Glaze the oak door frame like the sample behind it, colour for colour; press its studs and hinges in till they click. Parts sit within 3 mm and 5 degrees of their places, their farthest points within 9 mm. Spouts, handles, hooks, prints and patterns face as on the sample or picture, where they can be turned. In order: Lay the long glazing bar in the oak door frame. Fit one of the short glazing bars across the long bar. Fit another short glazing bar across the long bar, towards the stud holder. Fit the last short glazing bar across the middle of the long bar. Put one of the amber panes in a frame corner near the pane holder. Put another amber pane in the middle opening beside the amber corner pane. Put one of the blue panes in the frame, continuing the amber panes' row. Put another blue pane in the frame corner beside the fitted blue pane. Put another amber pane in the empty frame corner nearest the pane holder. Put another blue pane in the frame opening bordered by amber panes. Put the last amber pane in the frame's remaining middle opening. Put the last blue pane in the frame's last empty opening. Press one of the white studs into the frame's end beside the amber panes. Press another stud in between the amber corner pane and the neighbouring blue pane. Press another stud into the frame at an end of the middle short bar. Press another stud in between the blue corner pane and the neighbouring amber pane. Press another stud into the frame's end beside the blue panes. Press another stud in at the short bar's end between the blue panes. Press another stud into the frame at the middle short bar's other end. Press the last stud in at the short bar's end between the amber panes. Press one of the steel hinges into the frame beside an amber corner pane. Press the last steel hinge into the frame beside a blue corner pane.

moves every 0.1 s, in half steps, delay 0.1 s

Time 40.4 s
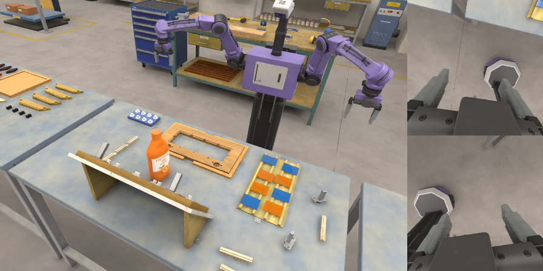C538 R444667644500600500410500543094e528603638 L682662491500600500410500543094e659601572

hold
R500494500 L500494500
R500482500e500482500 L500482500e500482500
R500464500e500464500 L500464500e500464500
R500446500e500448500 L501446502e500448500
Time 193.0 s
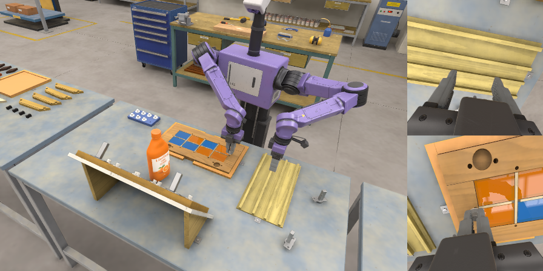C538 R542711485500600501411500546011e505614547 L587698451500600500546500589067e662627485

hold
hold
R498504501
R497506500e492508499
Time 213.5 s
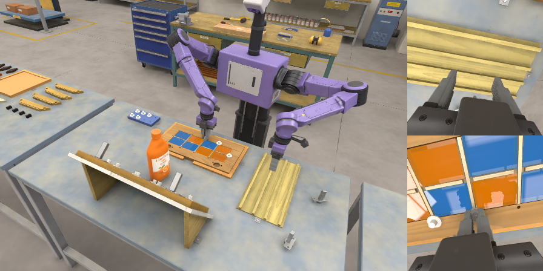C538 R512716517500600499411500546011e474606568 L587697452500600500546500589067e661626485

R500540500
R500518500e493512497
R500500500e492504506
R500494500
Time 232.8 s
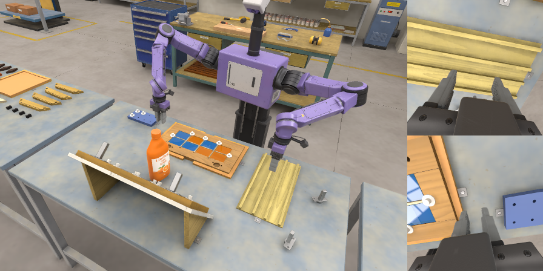C538 R449707542500600499411501546025e452613617 L586698451500600500546500589067e662627485

R403502603e504560610
R403502602e509570604
R402502604e515582597
R415508592e517578579
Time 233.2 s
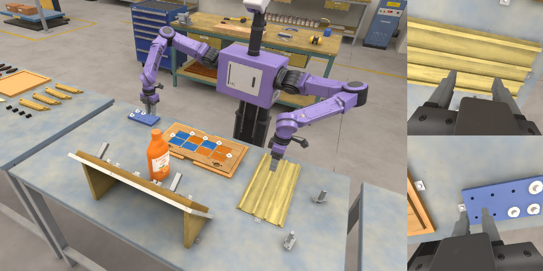C538 R433707559500600499411501546025e452623636 L586698451500600500546500589067e662627485

R438518571e512526538
R459520546e507476503
R477514526e504460492
hold
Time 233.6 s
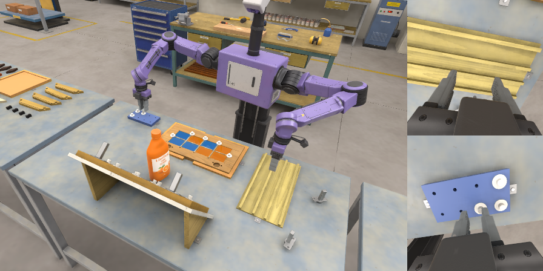C538 R421710572500600499411501545025e454630645 L586697451500600500546500589067e662627485

hold
hold
hold
hold
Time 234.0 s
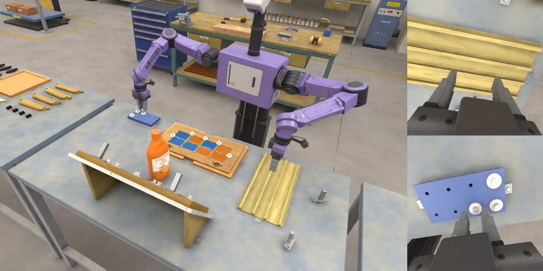C538 R420710574500600500411500546025e455627645 L587698451500600500546500589067e662627485

hold
R500518500e497496492
R500536500e493494483
R498538501e493496483
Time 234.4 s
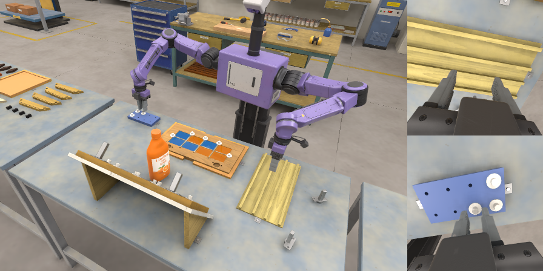C538 R420711574500600500411500546025e455627644 L587698451500600500546500589067e661627485

R500526500
R499512498
hold
hold
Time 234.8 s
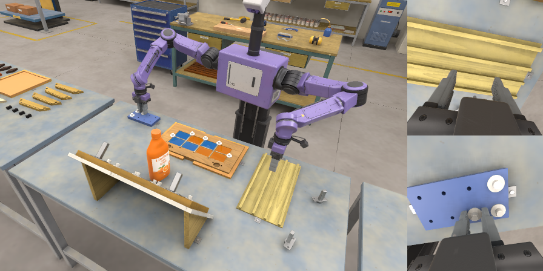C538 R419716574500600500411500546025e454626642 L586698451500600500546500589067e661627485

hold
R500500500500500500475
hold
hold
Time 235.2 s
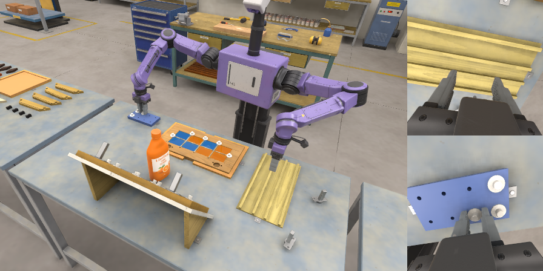C538 R419716574500600500411500546023e454627642 L586698451500600500546500589067e661627485

hold
R502494499
R507466493
R516436481e509468499
R538432453
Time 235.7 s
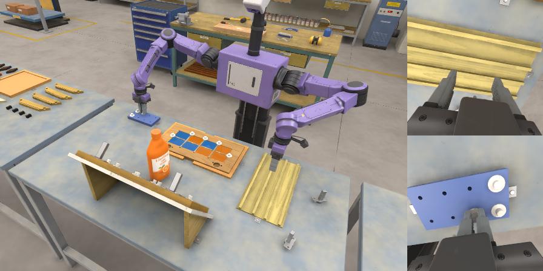C538 R420715573500600500411500546011e454626642 L586698451500600500546500589067e662627485

R562450425
R580476402
R586492390e490450402
R588500386e494456394
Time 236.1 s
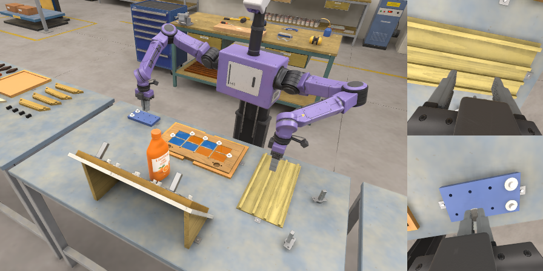C538 R428705563499600500411499546011e454617635 L587698451500600500546500589067e661627485

R590502388e499462391
R591502389e505466386
R591500389e511472384
R592500388e518480384
